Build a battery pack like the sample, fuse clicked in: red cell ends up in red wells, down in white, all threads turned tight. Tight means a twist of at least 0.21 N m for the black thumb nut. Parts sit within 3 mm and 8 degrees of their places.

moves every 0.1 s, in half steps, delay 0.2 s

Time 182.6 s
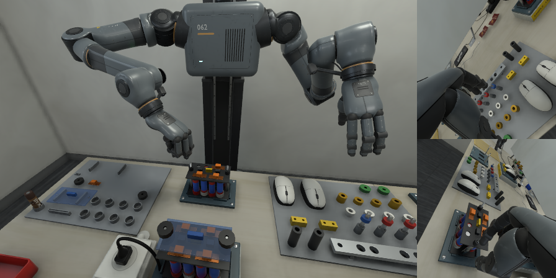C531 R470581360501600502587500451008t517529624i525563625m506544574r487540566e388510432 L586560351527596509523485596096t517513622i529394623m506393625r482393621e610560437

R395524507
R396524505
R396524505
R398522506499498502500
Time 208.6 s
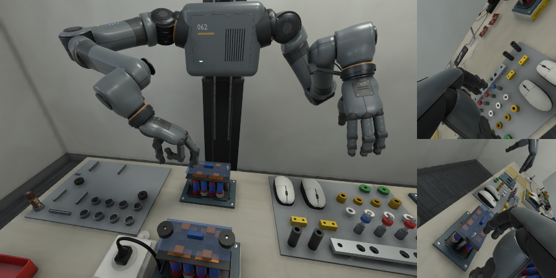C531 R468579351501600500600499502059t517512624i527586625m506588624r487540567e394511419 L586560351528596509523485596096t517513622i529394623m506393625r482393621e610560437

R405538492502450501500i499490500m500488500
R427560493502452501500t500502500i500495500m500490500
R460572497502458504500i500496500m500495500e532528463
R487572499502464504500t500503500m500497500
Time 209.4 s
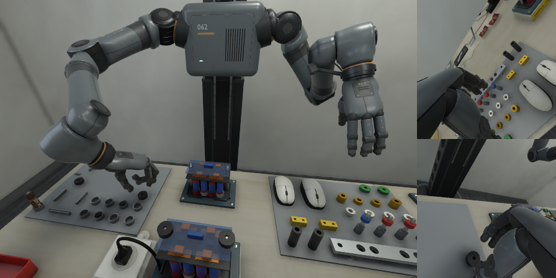C531 R446599349501600501582498557032t517522624i526570625m506570625r487540567e403521410 L586560351528596509523485596096t517513622i529394623m506393625r482393621e610560437

Ri500501500m500501500
hold
R500502500
R500516500
R502530501501498503500
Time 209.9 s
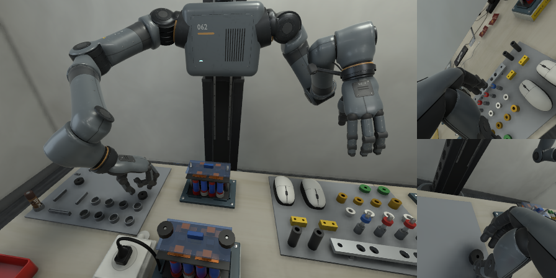C531 R446601349501600501582499558031t517523624i526571625m506570625r487540567e403522410 L586560351528596509523485596096t517513622i529394623m506393625r482393621e610560437

R502532501
R500526500500500500500
R500516500
hold
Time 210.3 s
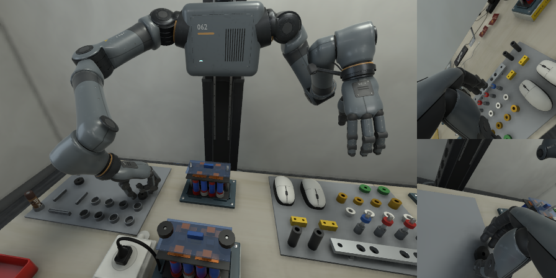C531 R446607350500600501581499558031t517523624i526571625m506570625r487540567e406525409 L586560351528596509523485596096t517513622i529394623m506393625r482393621e610560437

hold
hold
Rt500505500i500495500m500495500
hold
Rt500505500i500495500m500495500
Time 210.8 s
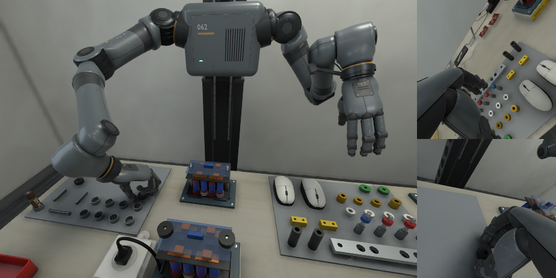C531 R446608350500600501581499558030t517524624i526570625m506570625r487540567e406525409 L586560351528596509523485596096t517513622i529394623m506393625r482393621e610560437

Rt500501500i500495500
Rt500499500i500495500m500500499
Rt500501500i500499500m500499500
Rt500507498i500499499m500497499r500500499
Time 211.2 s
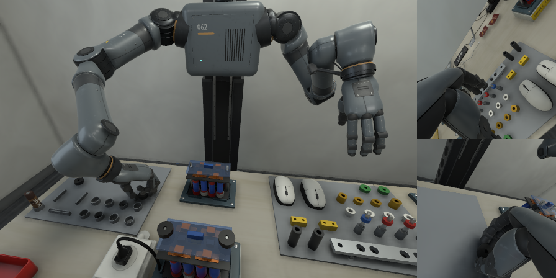C531 R446608350500600501581499558023t517526624i525564625m506566625r487540567e406525409 L586560351528596509523485596096t517513622i529394623m506393625r482393621e610560437

Rt501512498i500498499m500495499r500500497
Rt501509498m500496499
Rt501508498i500496499r500500497
Rm500495498r500500497
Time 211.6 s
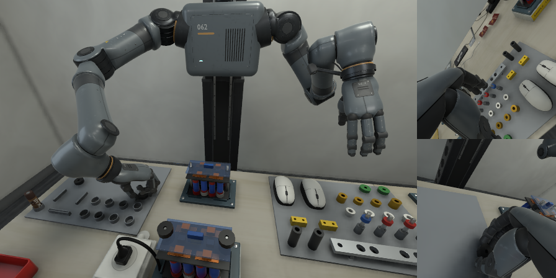C531 R446608350500600501581499558021t517528624i525565625m506566625r487540564e406525409 L586560351528596509523485596096t517513622i529394623m506393625r482393621e610560437

Rr500500497
Rt500508498r500500497
R500488500500496500500r500500497
R500464500500486500500t500509498i500495499
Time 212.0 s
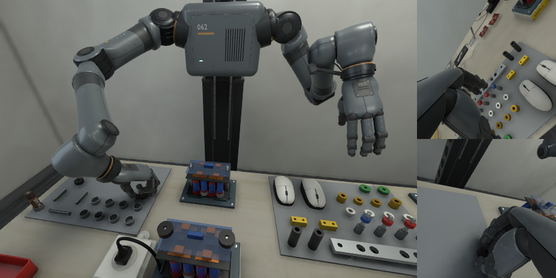C531 R446608350500600501581499558021t517528623i525565625m506565624r487540561e406525409 L586560351528596509523485596096t517513622i529394623m506393625r482393621e610560437

R500438500500468500500t501509498r500501497
R500416500500446500500m500495498e506460475
R514410499500432500500t501511497m500494498e516456465
R535414500502428501500i500495498r500501499
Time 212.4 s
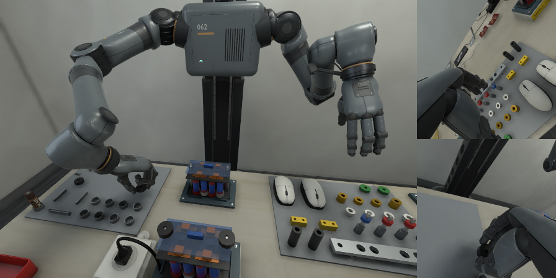C531 R446595350500600500565500576021t517528623i525564625m506565624r487541558e406520406 L586560351528596509523485596096t517513622i529394623m506393625r482393621e610560437

R560434501502426501500r500502499e540472457
R585458502500424500500e556468445
R598480503500426500500e568454441
R603490504502426501500e582452442
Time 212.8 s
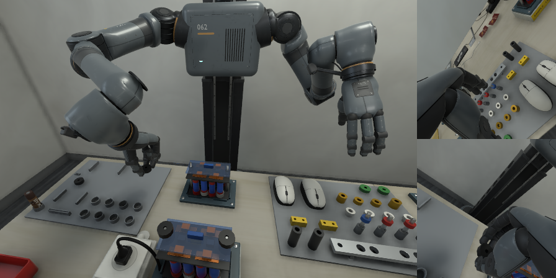C531 R458581350501600500515500599020t517528623i525564624m506565624r486543556e414512397 L586560351528596509523485596096t517513622i529394623m506393625r482393621e610560437

R603494504502426501500e593456446
R603496504500426500500e594466456
R603496504498428499500e595468466
R603496504500428500500e600480474
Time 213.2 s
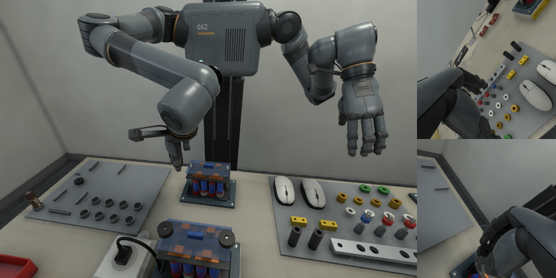C531 R480579351500600501459499591020t517528623i525564624m506565624r486543556e434503386 L586561351528596509522485596096t517513622i529394623m506393625r482393621e610560437

R598496503500430500500e595488482
R591498504500434500500e585482491
R575498503498446499500e570480496
R555502503498464499500e548494501
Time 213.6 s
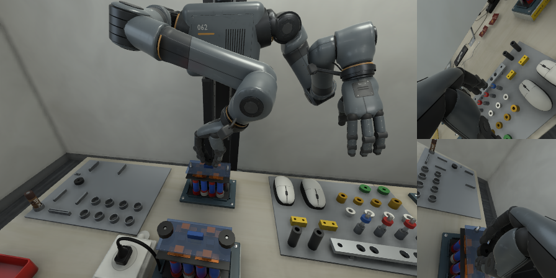C531 R502579352500600501418499557020t517528623i525564624m506565624r486543556e455499382 L586561351528596509523485596096t517513622i529394623m506393625r482393621e610560437

R531504502498480499500e528500500
R512502500
hold
R500500500
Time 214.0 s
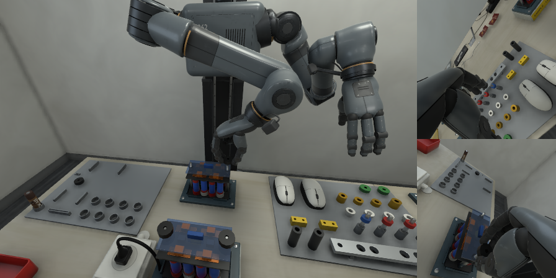C531 R510579352500600500409500541020t517528623i525564624m506565624r486543556e462497382 L586561351528596509523485596096t517513622i529394623m506393625r482393621e610560437

hold
R500502500
R500506500503500499500
R499508502
R499510502
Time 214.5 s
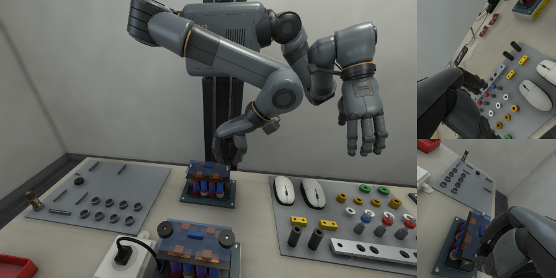C531 R510580352500600501409500542020t517528623i525564624m506565624r486543556e462498382 L586560351528596509523485596096t517513622i529394623m506393625r482393621e610560437

R500510500
R500510500
R500512500
R500512500
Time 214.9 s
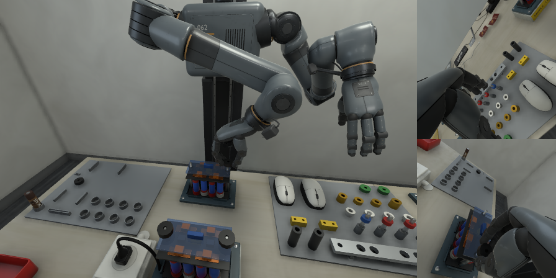C531 R510582352500600502409500542020t517528623i525565624m506565624r486543556e462499382 L586560351528596509523485596096t517513622i529394623m506393625r482393621e610560437

R500510500
R500508500
hold
R500500500
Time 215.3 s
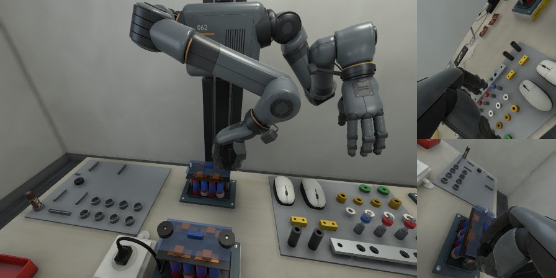C531 R510584352500600501409500542020t517529623i525565624m506565624r486543556e463501382 L586560351528596509523485596096t517513622i529394623m506393625r482393621e610560437

hold
R500500500
hold
hold
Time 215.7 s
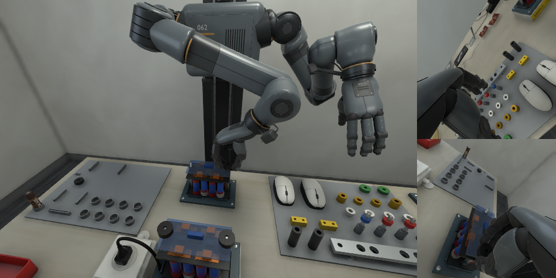C531 R510584352500600502409500542020t517529623i525565624m506565624r486543556e463501382 L586560351528596509523485596096t517513622i529394623m506393625r482393621e610560437

hold
Rt501513497i499493499m500492497e496514500
Rt501514497e485532502
Re485546502
Rt501514496i499492498e488550504
R500502500500510500500
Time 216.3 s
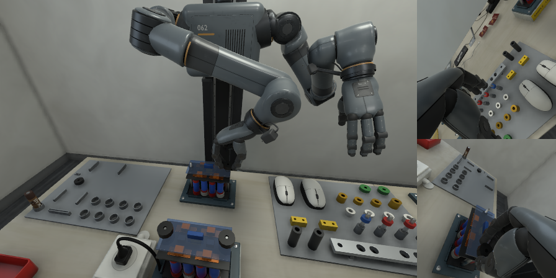C531 R510584352500600502409500542020t517529623i525565625m506565624r486543556e460506382 L586560351528596509523485596096t517513622i529394623m506393625r482393621e610560437

R500502500500530500500e501506503
R499502502500556500500e508474498
R497502501498586499500e506470494
R497502501498606499500e486490496
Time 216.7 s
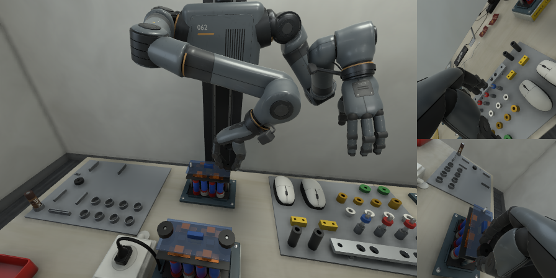C531 R510584352501600501417500556020t517529623i525564625m506565624r486543556e461508383 L586560351528596509523485596096t517513622i529394623m506393625r482393621e610560437

R497502501501612498500
R499502502501614498500e437506504
R499502502501614498500
R499502502501614498500
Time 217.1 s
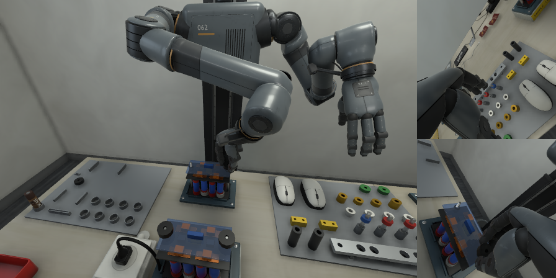C531 R509584352501600500481500598020t517529623i525564625m506565624r486543556e453507382 L586560351528596509523485596096t517513622i529394623m506393625r482393621e610560437

R498502503499614497500
R498502503498614499500
R499502502500614500500e404476535
R499502502499606497500
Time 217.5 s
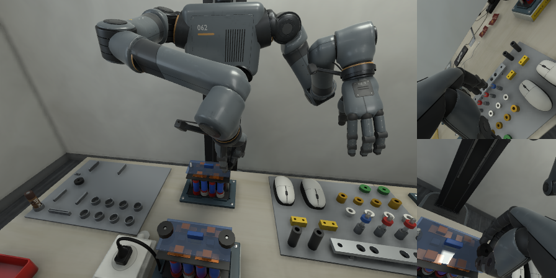C531 R509584353500600500562500578020t516528623i525564625m506565624r486543556e431507387 L586560351527596509523485596096t517513622i529394623m506393625r482393621e610560437

R499502502499590497500e440454529
R499504502498580499500
R497504501497570501500
R497502501498558499500
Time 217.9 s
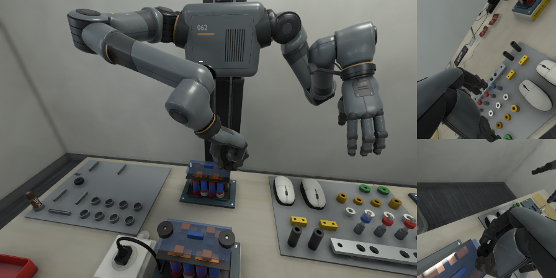C531 R509584353500600500599500515020t516529623i525564625m506565624r486543556e418497393 L586560351528596509523485596096t517513622i529394623m506393625r482393621e610560437

R496502500498550499500e502458504
R496502500498546499500
R496502500500544500500
R496502500499556502500
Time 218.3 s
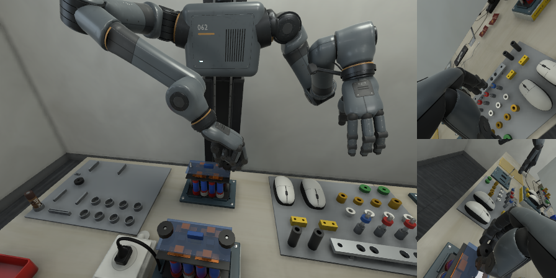C531 R509584353499600500596501472020t516529623i525564625m506565624r486543556e417490394 L586560351527596509523485596096t517513622i529394623m506393625r482393621e610560437

R494502499497580501500
R495502497496598500500
R496500495496606500500e520582498
R496500495497612501500
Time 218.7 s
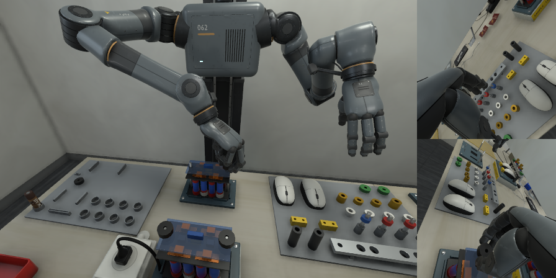C531 R510584354499600501570501429020t517529623i525565625m506565624r486543556e411509399 L586560351527596509523485596096t517513622i529394623m506393625r482393621e610560437

R496500495497616501500e567558470
R496502495497612501500
R496502495499602502500
R497502498499584502500
